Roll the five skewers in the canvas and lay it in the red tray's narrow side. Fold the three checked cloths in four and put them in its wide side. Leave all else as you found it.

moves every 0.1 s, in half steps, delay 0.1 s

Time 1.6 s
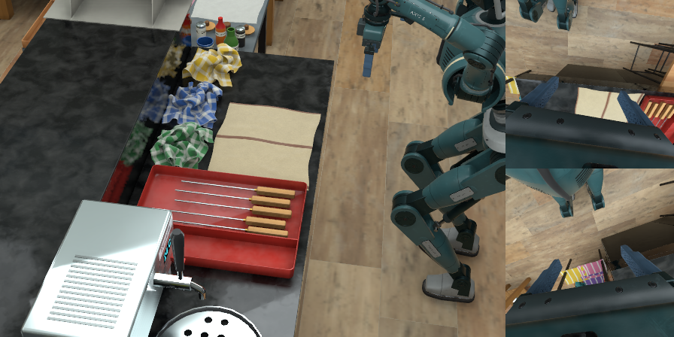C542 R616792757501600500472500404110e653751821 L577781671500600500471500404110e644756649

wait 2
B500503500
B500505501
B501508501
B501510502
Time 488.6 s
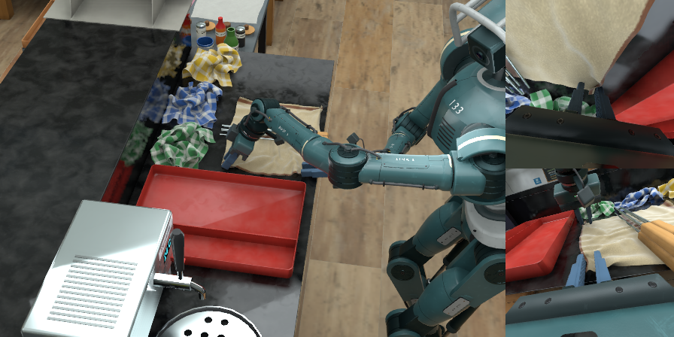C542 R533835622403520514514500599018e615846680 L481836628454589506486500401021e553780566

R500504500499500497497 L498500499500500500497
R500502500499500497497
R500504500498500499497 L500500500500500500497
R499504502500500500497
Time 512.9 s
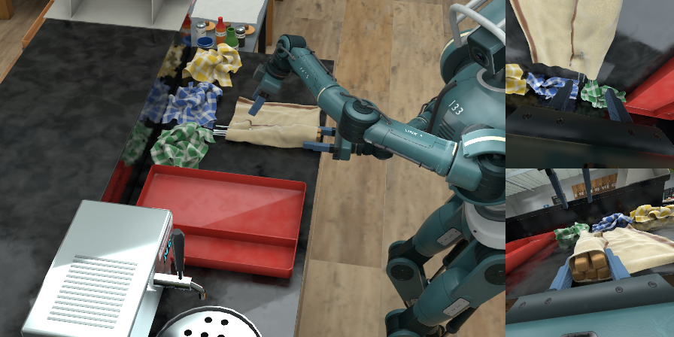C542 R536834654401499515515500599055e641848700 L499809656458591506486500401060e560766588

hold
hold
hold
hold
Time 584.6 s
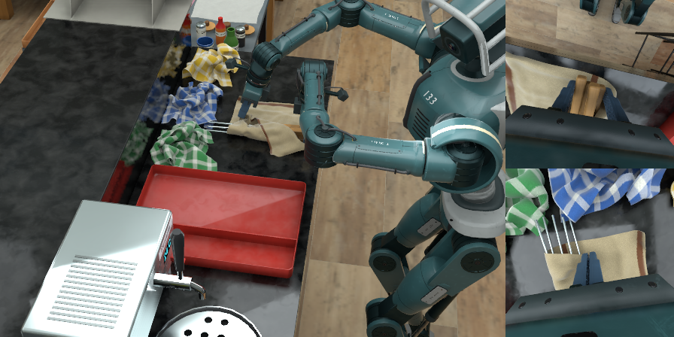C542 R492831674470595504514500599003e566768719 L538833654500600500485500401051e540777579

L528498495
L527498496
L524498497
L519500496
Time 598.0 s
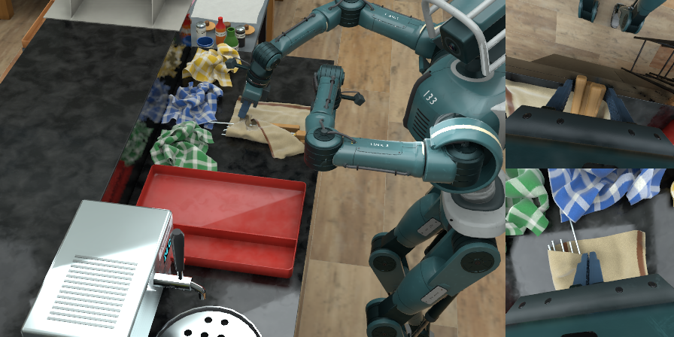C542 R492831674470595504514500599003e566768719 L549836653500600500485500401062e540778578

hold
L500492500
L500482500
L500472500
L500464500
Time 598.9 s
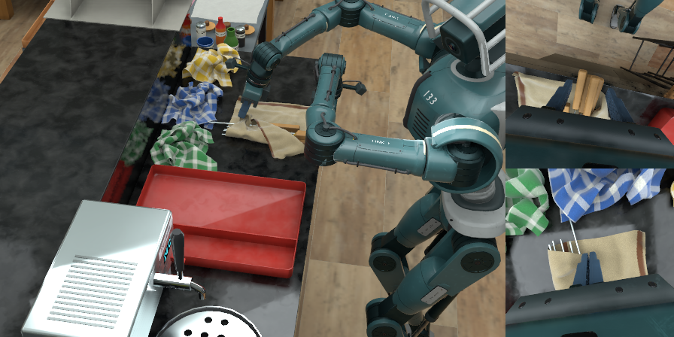C542 R492831674470595504514500599003e566768719 L549827653500600500485500401062e540774578

hold
hold
L492500509500500500492
L484498520500500500485e504492519
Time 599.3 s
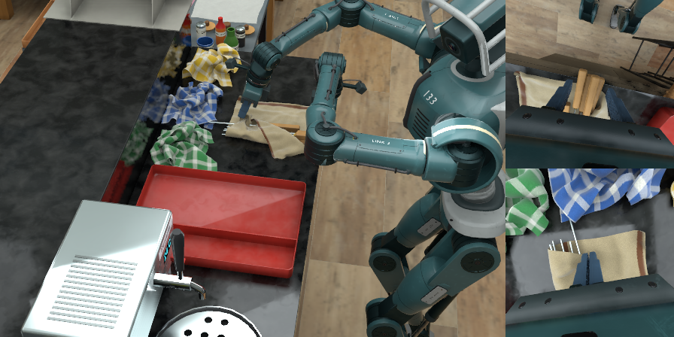C542 R492831674470595504514500599003e566768719 L549826653500600500485500401062e540774578

L478498529
L474496531500500500478
L473498530
L472498527502500501481
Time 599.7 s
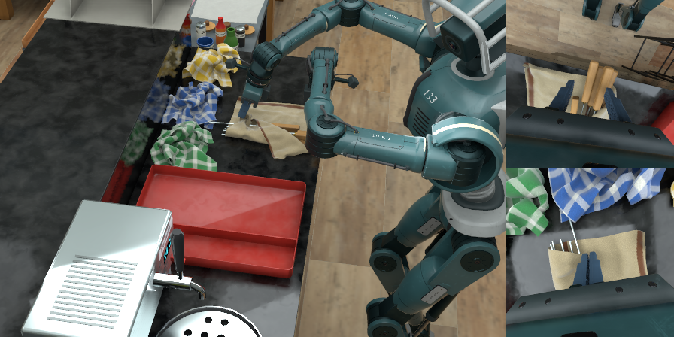C542 R492831674470595504514500599003e566768719 L543825659500600500485500401052e541773583

L471500524
L470502519500500500497
L470506516
L470510516501500503497
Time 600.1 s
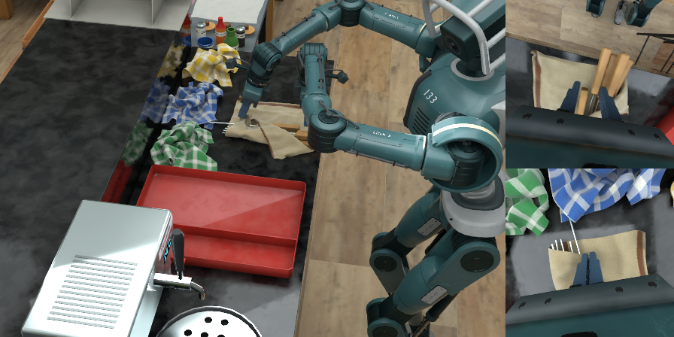C542 R492831674470595504514500599003e566768719 L537826664501600500485500401035e542773588

L473510515
L475510512
L479508510
L483506508
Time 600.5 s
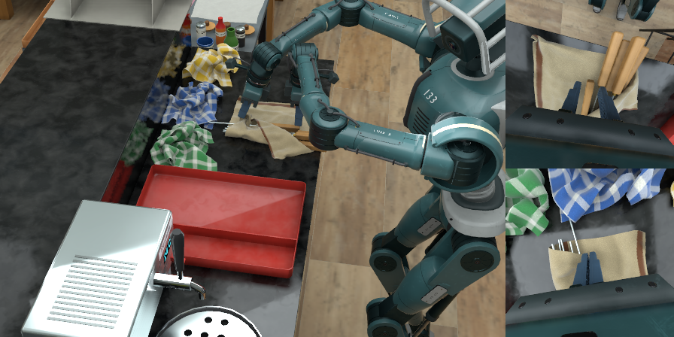C542 R492831674470595504514500599003e566768719 L531828666500600500485500401032e543774592

L491504503500500500500
L497502501500500500497
hold
hold
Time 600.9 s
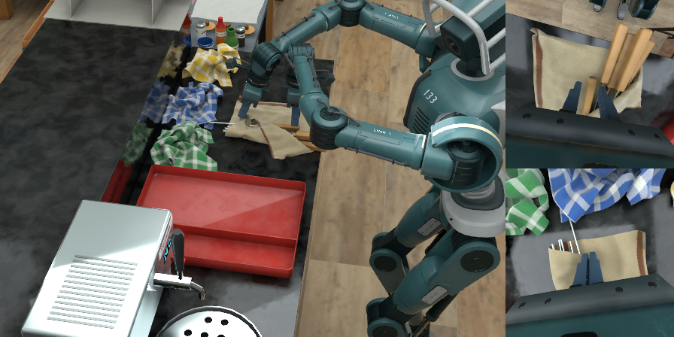C542 R492831674470595504514500599003e566768719 L529829667500600500485500401029e544775593

hold
hold
R500500500500500493500 L500500500500498500500
R500500500499500487500 L498502499
R500500500497500483500 L498504499500498500500
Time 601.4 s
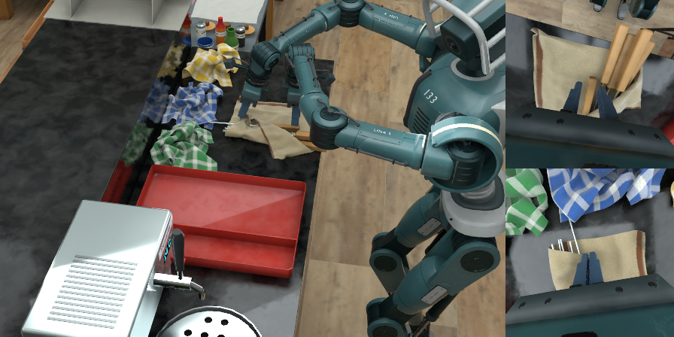C542 R492831675473596504514500599003e566768719 L529829667500600500486500401029e544775593

R500500500497500483500 L498506499500498500500
R500500500497502483500 L496506499500498500500
R501500498498500484500 L492506502500496500500
L489506502
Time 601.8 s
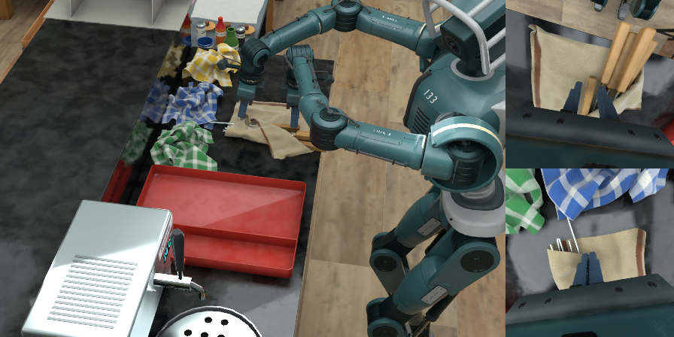C542 R492831675485599502515500599003e563769714 L529830667500600500488500401029e544776593

R501500498499500497500 L486504503500498500500
R502500501 L489504502500496500500
L492506502
L494510501
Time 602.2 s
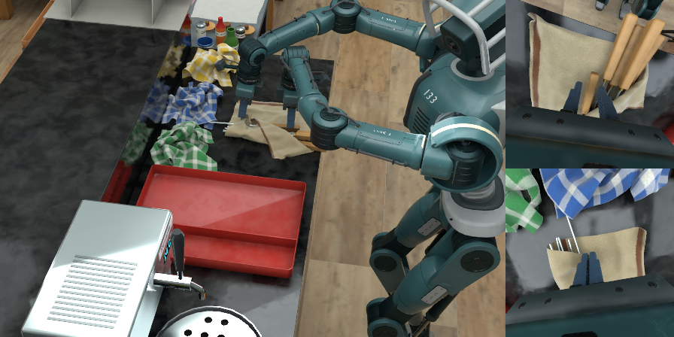C542 R492831674488599502514500599003e563770712 L526831667500600500490500400029e544776594

L497512501
L500512500
L500512500
L500510500
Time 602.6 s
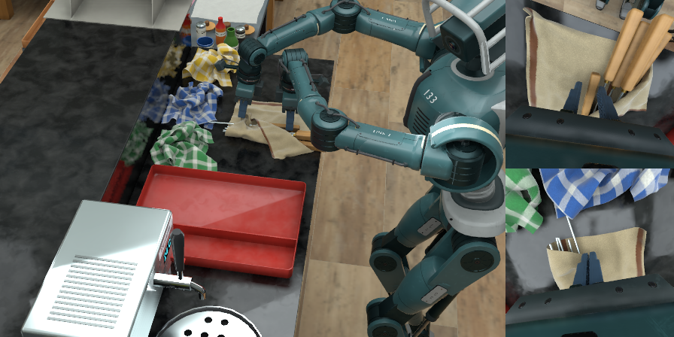C542 R492831674488599502514500599003e563770713 L526834667500600500490500400029e544778595

L500508500
hold
hold
hold
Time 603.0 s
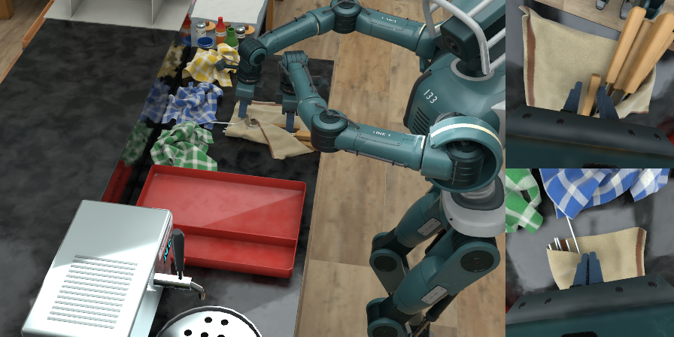C542 R492831674488599502514500599003e563770713 L526835667500600500490500400029e544778595

L501500503
L501500506
L502500508
L502500508
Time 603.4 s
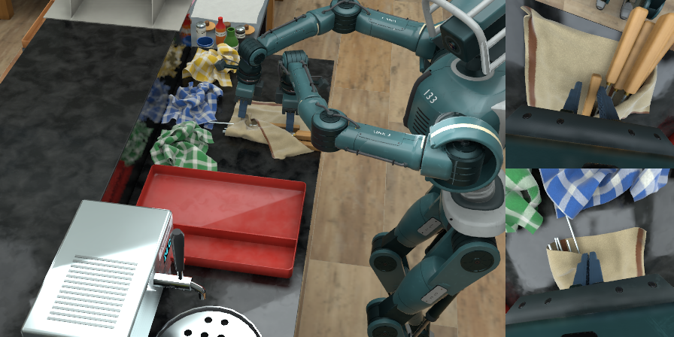C542 R492831674488599502514500599003e563770713 L526835668500600500491500400029e545779595

L502500508
L501500506
L501500503
hold
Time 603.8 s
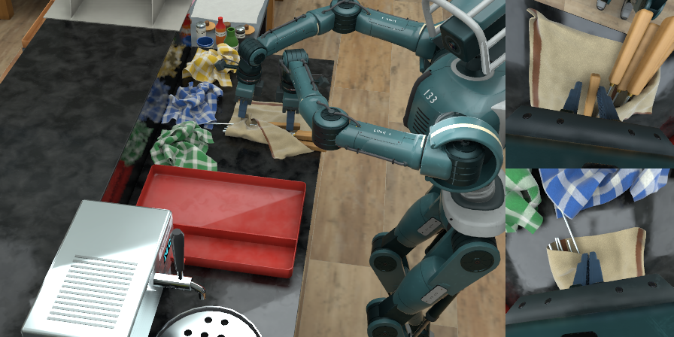C542 R492831674488599502514500599003e563770713 L526835670500600500490500400029e545779597

hold
hold
hold
hold
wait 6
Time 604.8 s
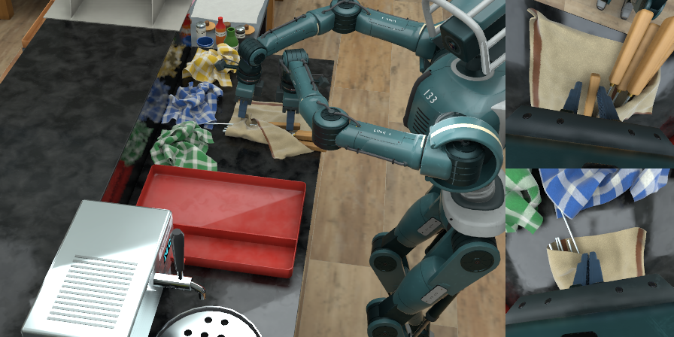C542 R492831674488599502514500599003e563770713 L526835670500600500490500400029e545779597

hold
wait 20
L500500500500498500500
L500502500500496500500
L500504500500494500500
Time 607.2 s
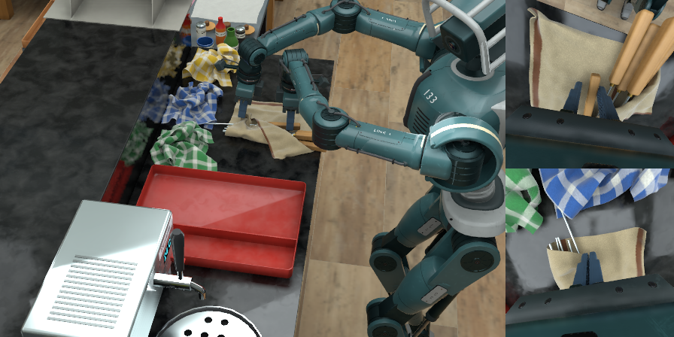C542 R492831674488599502514500599003e563770713 L526835670500600500492500400029e545779597

L500504500500496500495e499492497
L498502499500498500500e499492497
L499500497500498500492
L499500497
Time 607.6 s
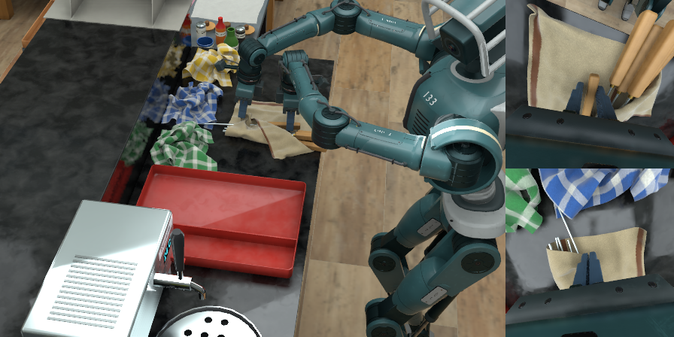C542 R492831674488599502514500599003e563770713 L526836669500600500494500400020e545778597

L499500497
L499500497
L499500497500502500495
hold
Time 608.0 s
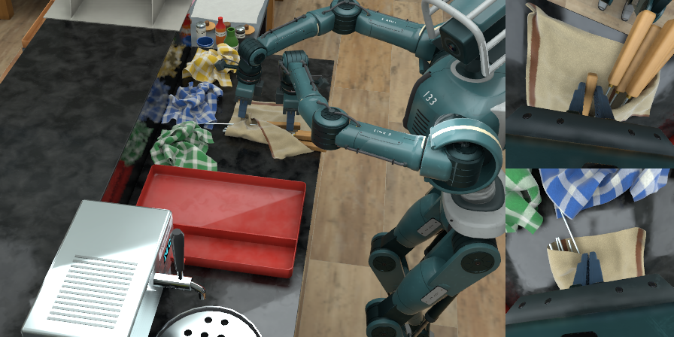C542 R492831674488599502514500599003e563770713 L526836669500600500494500400017e545778596

hold
hold
L500500500500500500492
hold
hold
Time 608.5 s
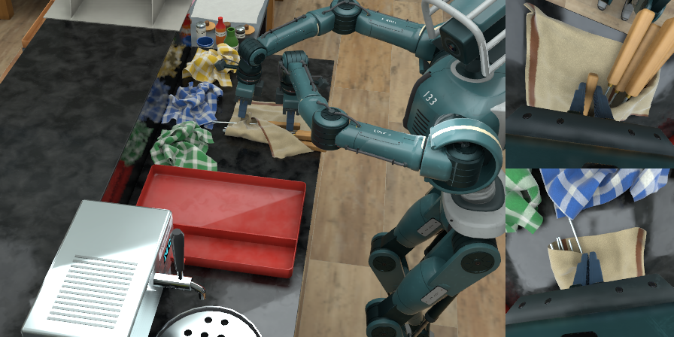C542 R492831674488599502514500599003e563770713 L526836669500600500494500400016e545778596

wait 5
R500500500500500500492
L504500501
L512498501
L516498501
L517498500
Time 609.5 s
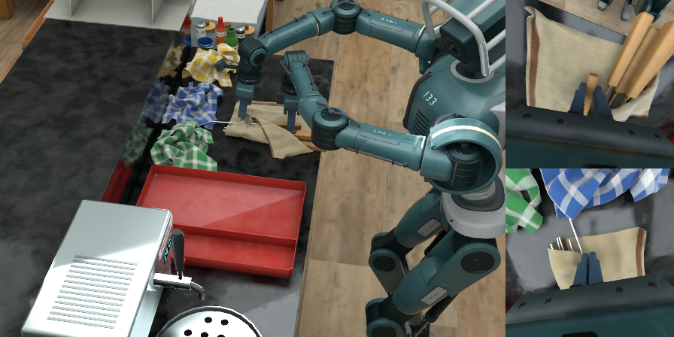C542 R492831674488599502514500599002e563770713 L527836669500600500494500400016e545778596

L520498499
L522498500
L522498500
L523498499
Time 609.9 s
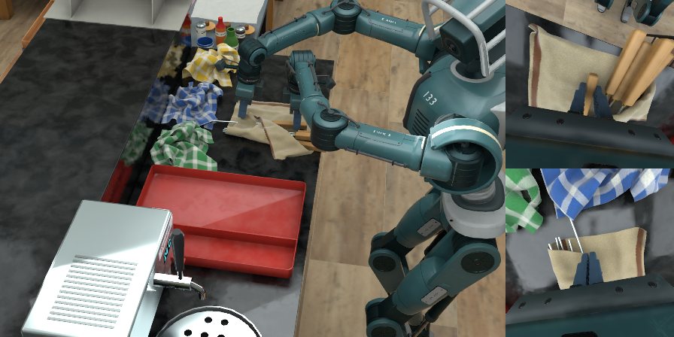C542 R492831674488599502514500599002e563770713 L531835669499600500494500400016e544778595

L526500498
L528500497501498498500
L531500497
L531500497
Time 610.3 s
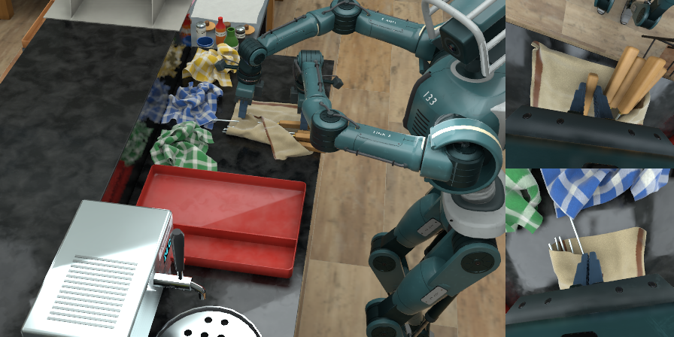C542 R492831674488599502514500599002e563770713 L536835669499600500494500400016e544778594

L534500496
L534500496
L534500496
L532500495
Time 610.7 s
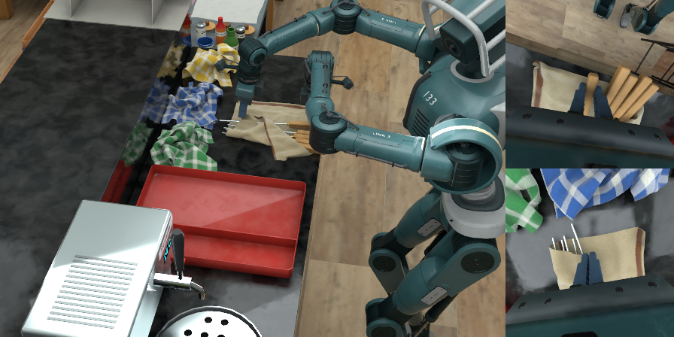C542 R492831674488599502514500599002e563770713 L543835668499600501494501400016e544778593

L532500495
L531500497
L529500496498498499500e501492503
L527500496
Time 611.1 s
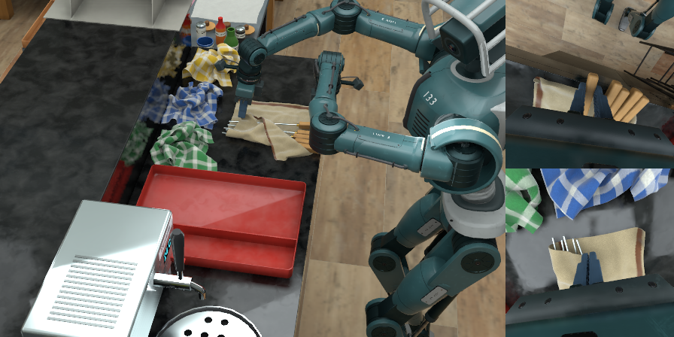C542 R492831674488599502514500599002e563770713 L550835668499600501494501400016e543778593

L524500497
L521502497
L518500498
L516500498
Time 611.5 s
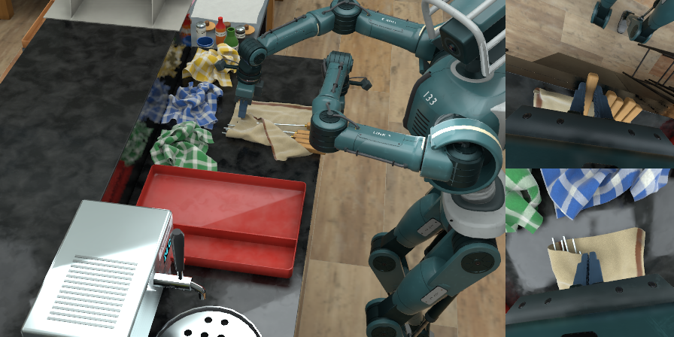C542 R492831674488599502514500599002e563770713 L556835667499600500495500400016e544777593

hold
L503500499
hold
hold
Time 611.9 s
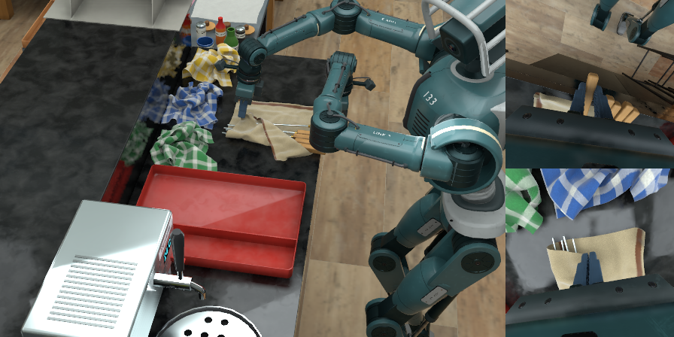C542 R492831674488599502514500599002e563770713 L558835667499600500495500400016e544777593

hold
L507500500
L516500498
L523500499
L526500498
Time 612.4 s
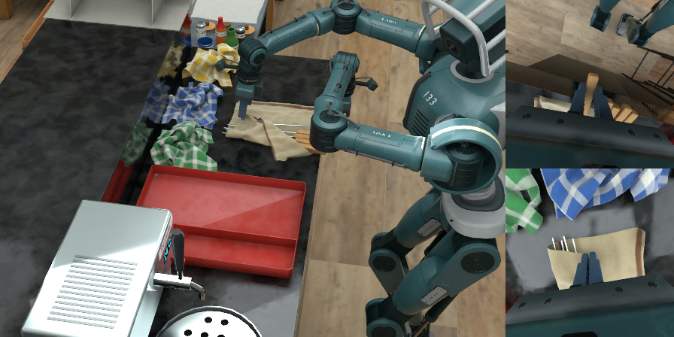C542 R492831674488599502514500599002e563770713 L560835667499600500495500400016e544777594

L531500497
L537500496
L538498497
L537498496
